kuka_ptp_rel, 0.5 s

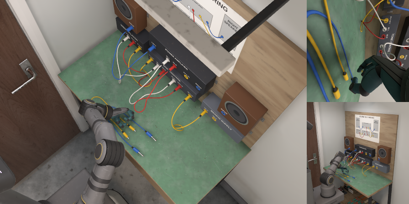R joints -14 52 47 97 89 -90 -98, 444 213 40, 2 -68 -73, 100 -1 3, 9, tips 15 24 90, 15 55 91, 5 36 62. Torso joints 539. Base. Camera 158 -264 1593, 26 29 -92, 74 -67 0

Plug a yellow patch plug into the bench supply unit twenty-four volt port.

PTP_REL {A1 -0.83, A2 1.71, A3 -0.96, A4 -0.64, A5 -0.69, A6 0.17, A7 1.15}
GRIP(9.1)
